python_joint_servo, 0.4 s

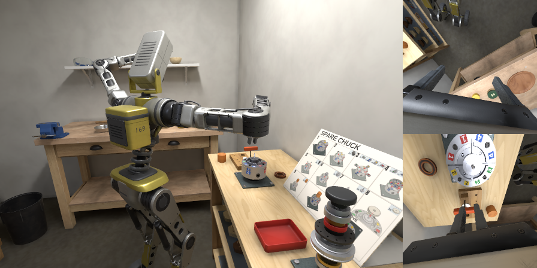R joints 73 89 -67 113 100 -83 -30, 374 -373 172, 14 22 -96, -82 58 1, 20. L joints -3 132 30 101 137 -101 29, 331 316 410, 0 0 -100, 0 100 0, 110. Torso joints 431. Base. Camera -552 -799 509, 74 60 -28, 62 -78 -3
right.servo_j([1.278, 1.553, -1.176, 1.980, 1.749, -1.441, -0.530])
right.gripper.move(0.020)
left.servo_j([-0.060, 2.296, 0.531, 1.762, 2.383, -1.767, 0.503])
left.gripper.move(0.110)
torso.move(0.431)
base.move(0.000, 0.000, 0.000)

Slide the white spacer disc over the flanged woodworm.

right.servo_j([1.368, 1.110, -1.266, 1.776, 1.509, -1.626, -0.020])
right.gripper.move(0.054)
left.servo_j([-0.059, 2.298, 0.533, 1.760, 2.385, -1.769, 0.503])
torso.move(0.430)
